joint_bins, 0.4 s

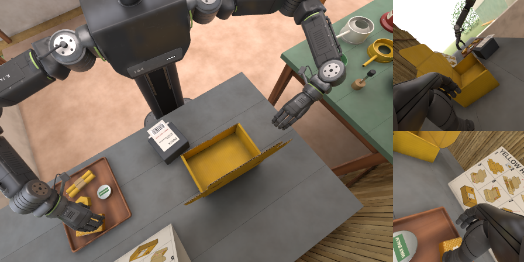R joints 63 87 -83 103 100 -37 -26, 460 -400 81, 0 0 -100, 84 55 0, 53, tips 12 6 105, 18 72 106, 3 72 105, -11 73 102, -23 74 92. L joints 59 80 -70 95 136 -62 -81, 450 324 138, 6 -25 -97, -22 94 -26, 52, tips 12 -7 104, 18 -72 105, 3 -72 105, -11 -72 102, -23 -74 92. Torso joints 709. Base. Camera 625 -47 800, -37 11 -92, 42 91 -6

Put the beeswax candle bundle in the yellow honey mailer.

128 127 128 126 129 128 127 170 128 128 128 128 128 128 128 128 128 128 128 128 128 128 128 128 127 128 127 127 128 129 166 128 128 128 128 128 128 128 128 128 128 128 128 128 128 128 128 86 154 93
